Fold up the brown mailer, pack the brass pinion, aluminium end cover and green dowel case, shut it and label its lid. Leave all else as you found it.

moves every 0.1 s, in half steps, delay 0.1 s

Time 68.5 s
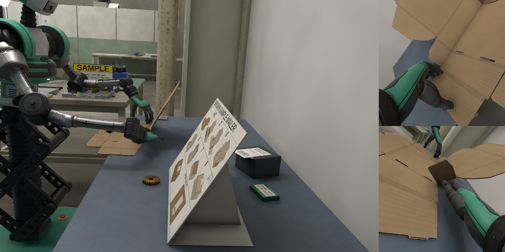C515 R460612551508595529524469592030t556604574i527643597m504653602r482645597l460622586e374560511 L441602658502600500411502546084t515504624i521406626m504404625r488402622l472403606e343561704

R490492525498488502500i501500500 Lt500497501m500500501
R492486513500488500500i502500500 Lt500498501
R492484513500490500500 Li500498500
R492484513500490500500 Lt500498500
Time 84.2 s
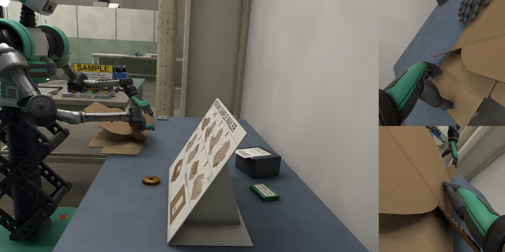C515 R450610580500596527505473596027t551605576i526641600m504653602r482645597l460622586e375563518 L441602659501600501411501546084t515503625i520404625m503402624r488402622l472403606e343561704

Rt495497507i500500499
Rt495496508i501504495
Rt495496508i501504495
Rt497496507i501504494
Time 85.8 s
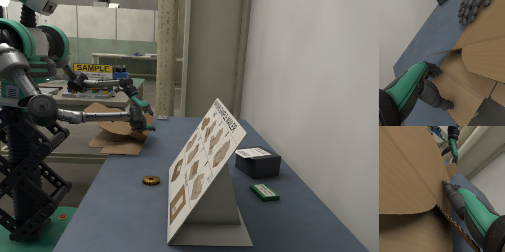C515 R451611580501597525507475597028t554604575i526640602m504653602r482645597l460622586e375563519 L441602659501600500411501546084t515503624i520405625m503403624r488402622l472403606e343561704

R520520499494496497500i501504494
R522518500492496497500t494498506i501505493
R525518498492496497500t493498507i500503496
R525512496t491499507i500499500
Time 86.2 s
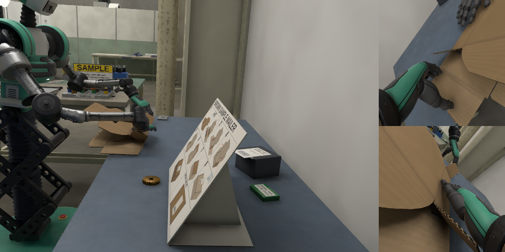C515 R453611581500597525502475597030t560603573i527641600m504653602r482645597l460622586e379561522 L441602659501600500411501546084t515503624i520404625m503403624r488402622l472403606e343561704

R521502495494500499500i500499500
R517494497t490499508
R515486496t489499507i501505494
R514482498t490500505
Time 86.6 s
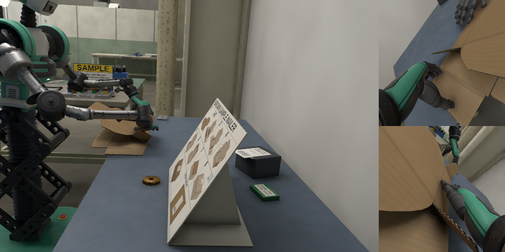C515 R456610581499597524501476597029t558602576i526638603m504653602r482645597l460622586e381560523 L441602659501600500411501545084t518503625i520404625m503403624r488402622l472403606e343561704

R514478498
R514468498500498500500t493501502i500503496
R512444500502490500500t494502501
R521428495504488499500t498501499i500499500
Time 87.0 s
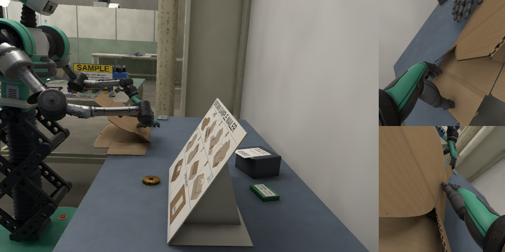C515 R457604581500597523499477597030t549603580i527641600m504653602r482645597l460622586e384557523 L441602659501600500411501545084t519503625i520404625m503403624r488402622l472403606e343561704

R541432487506496499500t500502498
R560456471506508501500t503501497i500503496
R563486462506518501500t505501496
R556516455504526501500
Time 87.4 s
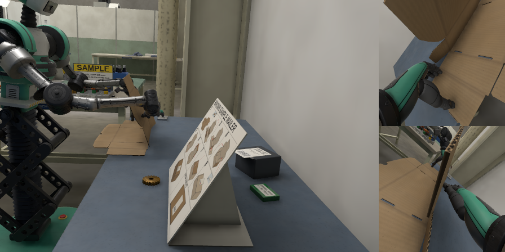C515 R466592577500596527499473596028t551603578i526639602m504653602r482645597l460622586e390550525 L441602659501600500411501545084t519503625i520405625m503403624r488402622l472403606e343561704

R547542449504530499500t502500498
R538552441504532499500t502500499
R519554432504534499500t502500499
R505548424504538499500t501500499e450538447
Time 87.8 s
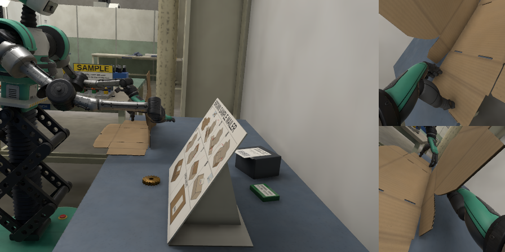C515 R473598568505595530515470594028t554604575i526640601m504653602r482645597l460622586e390550524 L441602659501600500411501545084t519504625i520405625m503403624r488402622l472403606e343561704

R491542417502540498500
R487538417502540498500
R485538418503540496500
R487532431502534498500
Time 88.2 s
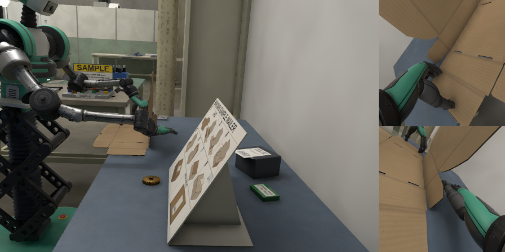C515 R473606552514595530539467586028t555604575i526640601m504653602r482645597l460622586e379557513 L441602658501600500411501545084t518504625i520405625m503403624r488402622l472403606e343561704

R494520463502520498500
R502506490
hold
hold
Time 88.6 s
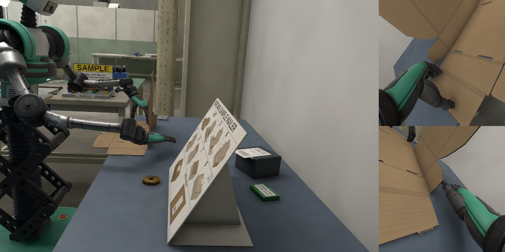C515 R471610543520594529552465578028t555604574i526640601m504653602r482645597l460622586e371561508 L441602658501600500411501545084t518503625i520405625m503403624r488402622l472403606e343561704

R494504501 L486532500
R486504500 L480532499
R480502499500502502500 L476532500501504504500
R480500501 L472532499499506504500
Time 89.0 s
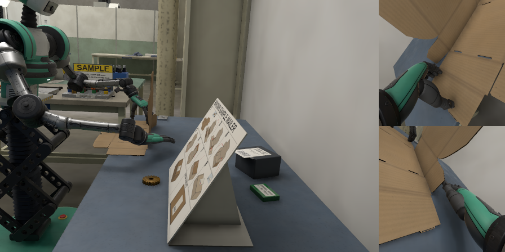C515 R470610542520594528552465578028t555604574i526640601m504653602r482645597l460622586e369562508 L441602658501600501411501545084t517501625i520404625m502401624r488402622l472403606e343561704

R478500500 L472532499
R480502501500502500500 L473534502
R488500502 L477534502
hold
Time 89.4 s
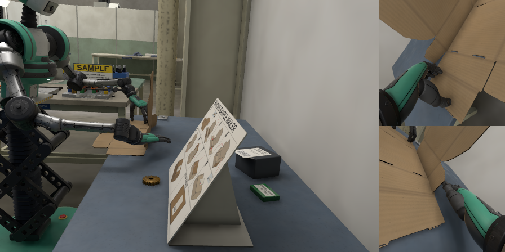C515 R466610542520594528553466577028t555604574i526640601m504653602r482645597l460622586e364563505 L438601658500600501412500547077t512494625i521404625m503400625r488402622l472403606e341560706

hold
hold
R502500502
hold
R500500502
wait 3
